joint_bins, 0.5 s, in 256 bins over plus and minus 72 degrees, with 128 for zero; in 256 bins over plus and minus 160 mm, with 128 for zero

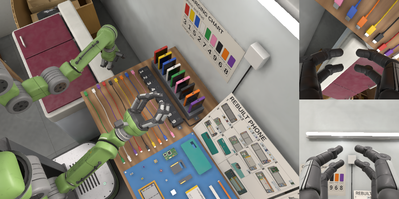R joints -3 -46 66 105 134 1 -48, 534 -178 492, 83 3 55, 1 -100 4, 24, tips 18 -20 147, 18 20 147, -18 20 147, -18 -20 147. L joints 11 -1 62 49 50 -144 81, 524 310 73, -5 11 -99, -80 -60 -3, 23, tips 18 20 131, 18 -19 131, -18 -19 131, -18 19 130. Torso joints 738. Base. Camera 366 -433 1172, 19 37 -91, 87 -49 -2

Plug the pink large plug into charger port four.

126 106 159 106 53 88 141 48 128 128 128 128 128 128 128 128 128 128 128 128 128 143 114 128 123 130 104 48 128 128 128 128 128 128 128 128 128 128 128 128 125 128 128 128
